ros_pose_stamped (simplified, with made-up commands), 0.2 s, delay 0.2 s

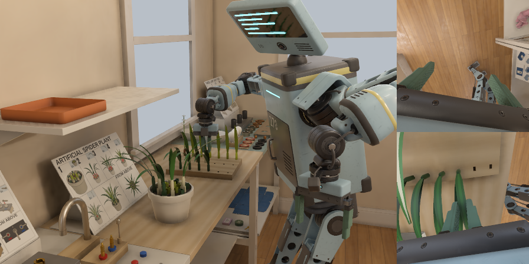R 307 -404 153, -1 0 -100, -96 29 1, 15. L 137 524 227, -1 2 -100, 63 -78 -2, 110. Base. Camera 517 1375 686, -9 -97 -24, -99 10 -2
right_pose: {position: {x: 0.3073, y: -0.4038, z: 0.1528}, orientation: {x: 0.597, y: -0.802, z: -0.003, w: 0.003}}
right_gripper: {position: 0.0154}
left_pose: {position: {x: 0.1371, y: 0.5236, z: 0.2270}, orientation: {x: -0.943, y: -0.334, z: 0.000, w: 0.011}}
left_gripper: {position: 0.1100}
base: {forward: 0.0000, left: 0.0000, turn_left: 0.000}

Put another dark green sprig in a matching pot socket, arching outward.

right_pose: {position: {x: 0.3072, y: -0.4037, z: 0.1650}, orientation: {x: 0.597, y: -0.802, z: -0.003, w: 0.003}}
right_gripper: {position: 0.0090}
